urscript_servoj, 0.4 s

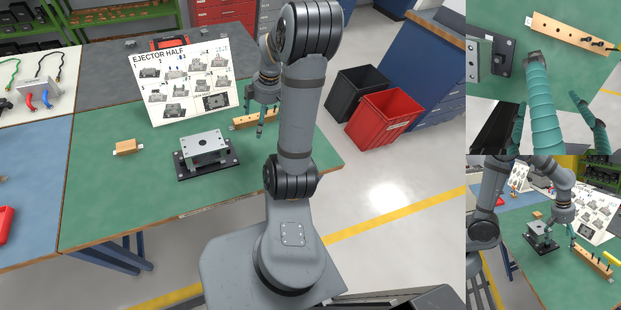R joints 21 -7 17 115 -14 54 -89, 518 -135 141, 3 0 -100, 86 -51 2, 123. Torso joints 775. Base. Camera 8 146 748, 54 -18 -82, -31 -95 0
servoj([0.3736, -0.1240, 0.2983, 2.0085, -0.2394, 0.9446, -1.5478])
rq_move(10)
set_torso([0.775])
set_base([0.000, 0.000, 0.0000])

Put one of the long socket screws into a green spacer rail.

servoj([0.3873, -0.1302, 0.3296, 1.9359, -0.2532, 0.9943, -1.6111])
rq_move(33)
